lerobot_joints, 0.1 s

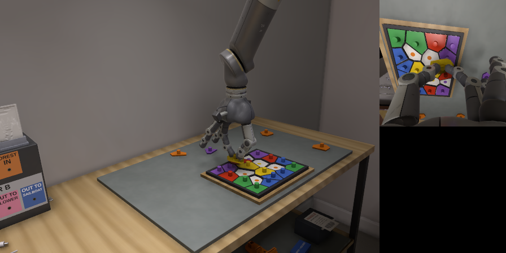R joints -22 45 -31 106 24 44 -33, 591 -25 85, 1 0 -100, 99 -16 1, 9, tips 0 -18 176, 30 111 167, 0 15 178, -30 111 168. Torso joints 873. Base. Camera 136 787 487, 58 -75 -32, -80 -60 -4
{"j1.pos": -21.8, "j2.pos": 44.9, "j3.pos": -30.9, "j4.pos": 106.4, "j5.pos": 24.4, "j6.pos": 44.4, "j7.pos": -32.9, "grip.pos": 6, "thumb_x.pos": 0.0, "thumb_y.pos": -17.6, "thumb_z.pos": 176.1, "index_x.pos": 30.3, "index_y.pos": 111.4, "index_z.pos": 167.4, "middle_x.pos": 0.0, "middle_y.pos": 14.8, "middle_z.pos": 178.4, "ring_x.pos": -30.3, "ring_y.pos": 110.9, "ring_z.pos": 167.8, "t1.pos": 872.9, "forward.pos": 0.0, "left.pos": 0.0, "turn_left.pos": 0.0}

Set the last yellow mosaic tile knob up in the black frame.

{"j1.pos": -20.8, "j2.pos": 44.7, "j3.pos": -35.2, "j4.pos": 110.2, "j5.pos": 29.4, "j6.pos": 44.5, "j7.pos": -23.8, "grip.pos": 0, "thumb_x.pos": 0.0, "thumb_y.pos": -14.0, "thumb_z.pos": 175.1, "index_x.pos": 30.3, "index_y.pos": 111.9, "index_z.pos": 166.7, "middle_x.pos": 0.0, "middle_y.pos": 9.5, "middle_z.pos": 176.4, "ring_x.pos": -30.3, "ring_y.pos": 111.2, "ring_z.pos": 167.4, "t1.pos": 872.6, "forward.pos": -0.1, "left.pos": 0.0, "turn_left.pos": 0.0}
